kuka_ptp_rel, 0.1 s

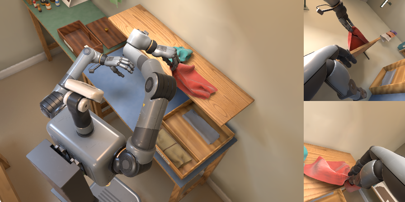R joints 141 26 -116 90 103 -104 128, 575 -38 1327, 15 -36 -92, 44 -81 39, 0, tips 14 38 124, 24 49 125, 6 51 125, -13 47 121. L joints 5 36 14 106 115 -73 -61, 529 223 1110, 27 -72 -64, -23 60 -77, 70, tips 17 -3 123, 27 -89 125, 6 -90 125, -16 -90 121. Torso joints 760. Base. Camera -198 -447 2259, 48 31 -82, 61 -79 5

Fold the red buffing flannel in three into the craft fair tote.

R: PTP_REL {A1 1.67, A2 0.68, A3 -0.21, A4 2.08, A5 -1.25, A6 0.78, A7 -1.01}
L: PTP_REL {A1 -0.01, A2 0.03, A3 0.04, A4 0.07, A5 0.02, A6 0.01, A7 0.07}
L: GRIP(69.7)
